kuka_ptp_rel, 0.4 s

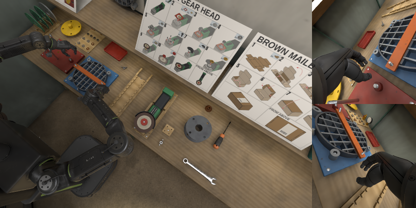R joints 101 33 -104 113 63 -58 61, 508 -23 71, 0 -2 -100, 87 49 -1, 28, tips 13 19 104, 20 59 105, 5 60 105, -9 34 55, -18 33 50. L joints 109 62 -112 89 98 -45 1, 599 316 101, 4 -2 -100, -91 42 -4, 28, tips 13 -19 105, 20 -60 106, 5 -60 105, -8 -33 56, -18 -33 50. Torso joints 612. Base. Camera 352 -507 1013, 29 18 -94, 57 -82 2

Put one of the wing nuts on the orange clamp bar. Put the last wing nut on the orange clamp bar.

R: PTP_REL {A1 0.07, A2 -0.06, A3 0.04, A4 -0.02, A5 0.08, A6 -0.10, A7 -0.02}
R: GRIP(27.7)
L: PTP_REL {A1 -0.05, A2 0.05, A3 0.05, A4 -0.06, A5 0.09, A6 0.03, A7 -0.13}
L: GRIP(28.1)
SET_base({forward 46.3, left -61.4, turn_left 0.15})
